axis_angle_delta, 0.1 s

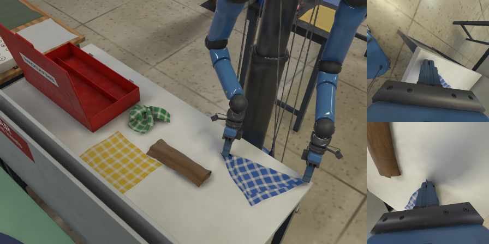R 322 -212 24, 45 -17 -88, -81 32 -48, 3. L 448 109 25, 45 -18 -88, 82 -32 48, 2. Base. Camera 1374 -416 1305, -69 1 -72, -1 100 3

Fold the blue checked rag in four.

right position: 0.0 0.0 0.0; rotation: -0.77 -0.63 0.03 0.4; gripper: 1.8
left position: 0.0 0.0 0.0; rotation: -0.47 -0.64 0.61 0.1; gripper: 0.0
base: 0.0 0.0 0.0
